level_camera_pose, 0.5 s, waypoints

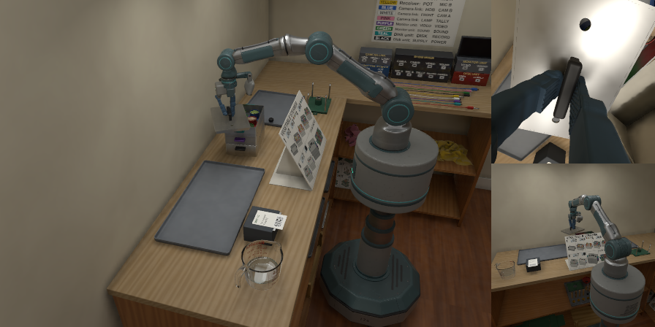R -95 868 1630, 1 100 0, 99 -1 16, 15. Base. Camera 1116, -2 58 82, 100 3 0
R476717657501600500599499516015 B500500500

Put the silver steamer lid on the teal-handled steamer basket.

R476717657501600500599499517000 B500424500
